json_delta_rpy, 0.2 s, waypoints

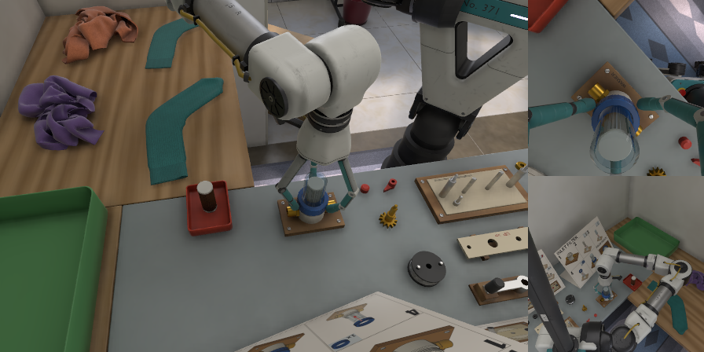R 408 -115 60, 0 0 -100, -89 45 0, 59, tips 0 -36 199, 31 19 200, -31 18 199. Camera 741 29 593, -48 -37 -80, -61 80 -1

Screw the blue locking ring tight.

{"arm": {"position": {"x": 0.3, "y": 0.0, "z": 0.0}, "rotation": {"roll": 0.1, "pitch": 0.0, "yaw": 35.0}, "thumb": {"thumb_x": 0.0, "thumb_y": -0.2, "thumb_z": 0.0}, "index": {"index_x": -0.1, "index_y": -0.4, "index_z": 0.2}, "middle": {"middle_x": 0.3, "middle_y": 0.2, "middle_z": -0.1}}}
